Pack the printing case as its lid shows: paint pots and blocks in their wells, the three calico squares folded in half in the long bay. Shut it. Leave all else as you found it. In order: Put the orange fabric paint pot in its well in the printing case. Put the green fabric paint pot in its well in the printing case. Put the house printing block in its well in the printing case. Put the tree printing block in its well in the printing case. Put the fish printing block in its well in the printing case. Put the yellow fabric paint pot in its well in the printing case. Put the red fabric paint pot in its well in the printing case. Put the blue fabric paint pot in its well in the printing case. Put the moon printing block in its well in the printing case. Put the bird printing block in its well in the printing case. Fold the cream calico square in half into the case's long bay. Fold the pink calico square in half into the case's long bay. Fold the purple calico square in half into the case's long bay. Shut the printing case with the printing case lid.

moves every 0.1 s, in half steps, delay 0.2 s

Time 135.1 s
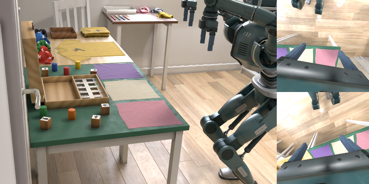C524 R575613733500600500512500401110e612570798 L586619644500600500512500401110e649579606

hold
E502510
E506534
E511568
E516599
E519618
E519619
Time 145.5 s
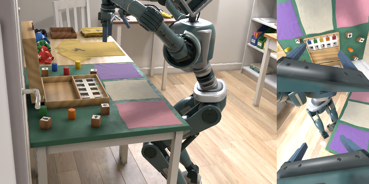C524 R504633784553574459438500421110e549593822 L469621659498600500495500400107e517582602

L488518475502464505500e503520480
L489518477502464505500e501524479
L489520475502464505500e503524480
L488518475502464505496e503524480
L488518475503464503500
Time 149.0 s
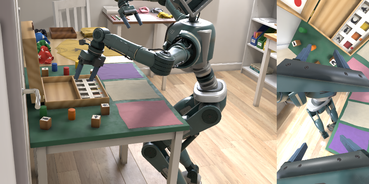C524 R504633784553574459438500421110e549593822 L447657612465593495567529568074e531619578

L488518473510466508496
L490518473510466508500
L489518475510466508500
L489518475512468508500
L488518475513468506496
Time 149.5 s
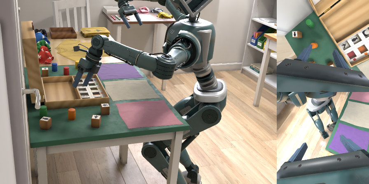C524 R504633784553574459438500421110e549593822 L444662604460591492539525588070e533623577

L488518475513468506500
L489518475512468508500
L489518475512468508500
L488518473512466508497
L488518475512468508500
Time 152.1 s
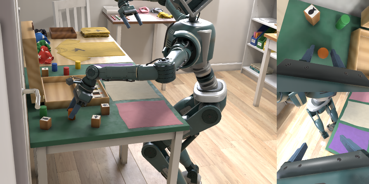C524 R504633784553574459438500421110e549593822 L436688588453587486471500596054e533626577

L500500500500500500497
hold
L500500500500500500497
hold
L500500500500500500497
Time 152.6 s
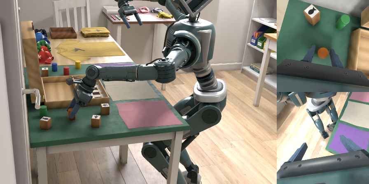C524 R504633784553574459438500421110e549593822 L436688588453587486471500596045e533626577

hold
L500500500500500500497
hold
L500500500500500500497
hold
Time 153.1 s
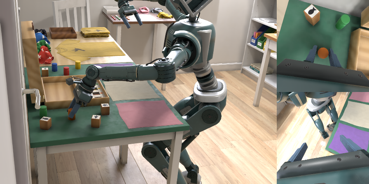C524 R504633784553574459438500421110e549593822 L436688588453587486471500596039e533626577

L500500500500500500497
hold
L500500500500500500497
hold
L500500500500500500497
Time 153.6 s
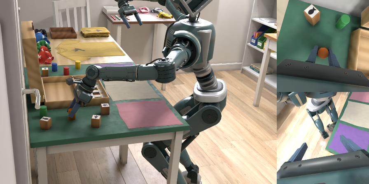C524 R504633784553574459438500421110e549593822 L436688588453587486471500596031e533626577

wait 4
L500490500
L500476500499500502500
L500452500
L501432503
L505428510
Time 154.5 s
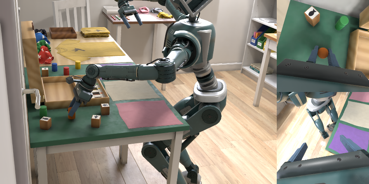C524 R504633784553574459438500421110e549593822 L436684588452587485471500596031e535626576

L507440522
L515462543
L522484565
L526496577
L527500581
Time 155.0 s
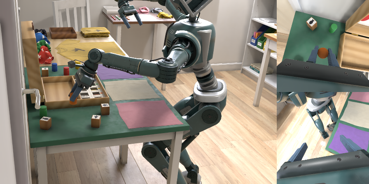C524 R504633784553574459438500421110e549593822 L438669595452586485471500596031e535626576

L527500581
L527500581
L527500581
L527500581
L527502581
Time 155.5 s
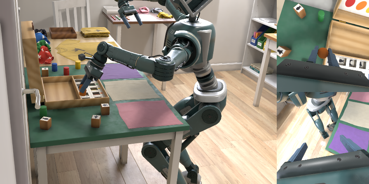C524 R504633784553574459438500421110e549593822 L446669617452586485471500596031e530623578

L526502583
L527500581
L526504577e454470531
L523514563
L515526548
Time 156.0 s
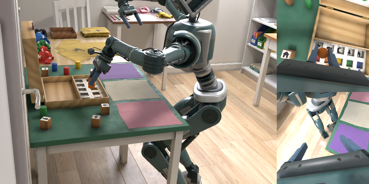C524 R504633784553574459438500421110e549593822 L454669639452586485471500596031e519617585

L508530526
L503524510
L502512501
hold
L500500500
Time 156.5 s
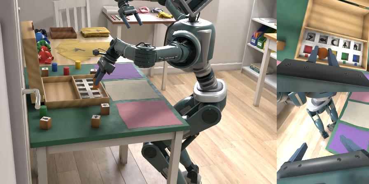C524 R504633783553574459438500421110e549593822 L457675648452586485471500596031e513616588

hold
L500502500
L500512500
L501522498
L501526498
L501524498
L500516500
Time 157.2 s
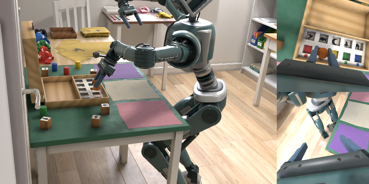C524 R504633784553574459438500421110e549593822 L457679648452587486471500596031e513617588

hold
hold
hold
L500502500
L500506500501498498500
L501516498
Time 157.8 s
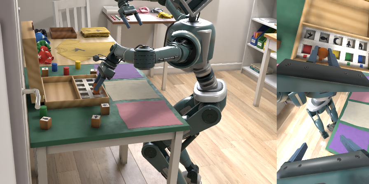C524 R504633784553574459438500421110e549593822 L457682648452587486471500596031e513618588

L500522500500500500500
L500518500
L500510500
L500504500
L500502500500500500507
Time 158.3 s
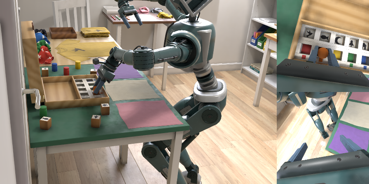C524 R504633784553574459438500421110e549593822 L457686648453587485471500596031e512619589

hold
hold
hold
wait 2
L500488500
L500474500499500502500
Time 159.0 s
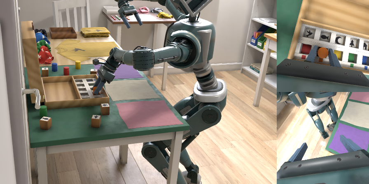C524 R504633784553574459438500421110e549593822 L457686648453587485471500596038e512619589

L500452500499502502500e510482495
L500438494
L493440478500506500500
L485458459499512502503
L475476438499516502500
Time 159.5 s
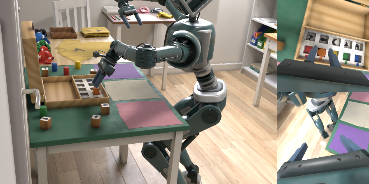C524 R504633784553574459438500421110e549593822 L456674646451586486473500596038e516616586

L471488424499520504505
L470494422499522504500
L470494420499522504500
L470494422499522504500
L470496422499522504503
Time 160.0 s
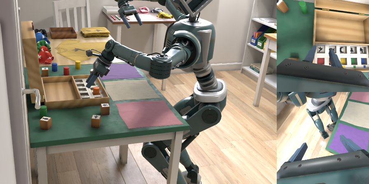C524 R504633784553574459438500421110e549593822 L449670626447585495491500600043e532624577

L468496419501522504500
L470494422501522504500
L470494422499522504500
L469496424499522504504
L463498435499520504500
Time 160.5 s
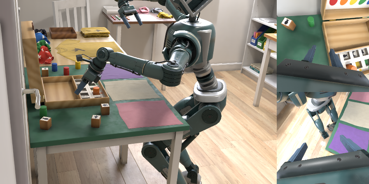C524 R504633784553574459438500421110e549593822 L440668605445583507512500599046e541629575

L453502446499520504500
L438510470499518502500
L426518487499518502503e430468527
L420522498500516500500e418464535
L415520500500516500500e412470546
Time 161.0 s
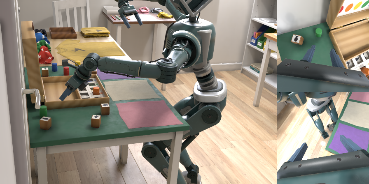C524 R504633783553574459438500421110e549593822 L426670593445582517529500596053e531624578

L417522501499516502500e408486553
L423522501499514502500
L445516500498510499500
L470510502498506499500
L487504502
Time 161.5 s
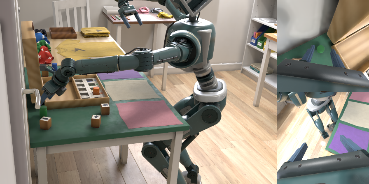C524 R504633783553574459438500421110e549593822 L406676593448582524541500591053e508621592

L496502501
hold
hold
L500512500
L500526500500502500500
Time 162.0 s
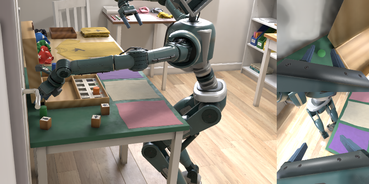C524 R504633784553574459438500421110e549593822 L404676593448582524542500591053e506622594

L499540502
L499548502
L500542500
L499528497
L500514500
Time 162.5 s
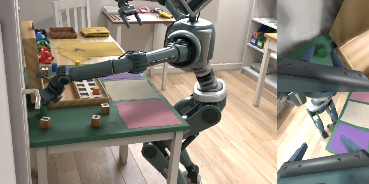C524 R504633784553574459438500421110e549593822 L404686593448582525543500590053e504626595

hold
L500500500
L501500498500500500497
L500500500
L500500500500500500497
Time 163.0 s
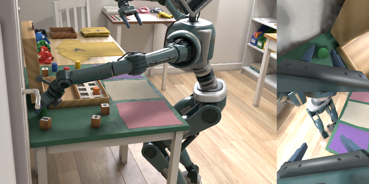C524 R504633784553574459438500421110e549593822 L404688593448582525543500590050e504627595

hold
L500500500500500500497
hold
L500500500500500500497
hold
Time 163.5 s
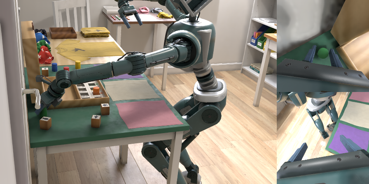C524 R504633784553574459438500421110e549593822 L404688593448582525543500590044e504627595

L500500500500500500497
hold
L500500500500500500497
hold
L500500500500500500497
